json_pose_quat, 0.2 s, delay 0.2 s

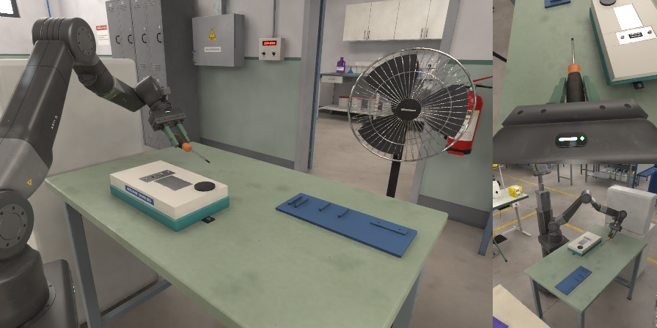R 540 324 99, 20 -69 -69, -97 -23 -5, 32. Base. Camera 200 -625 371, 50 80 -33, 85 -53 1
{"arm": {"position": [0.540, 0.324, 0.099], "rotation": [0.225, 0.714, -0.580, 0.320], "gripper": 0.032}, "base": [0.000, 0.000, 0.000]}

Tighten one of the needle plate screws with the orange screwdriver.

{"arm": {"position": [0.527, 0.305, 0.149], "rotation": [0.139, 0.709, -0.653, 0.228], "gripper": 0.001}}
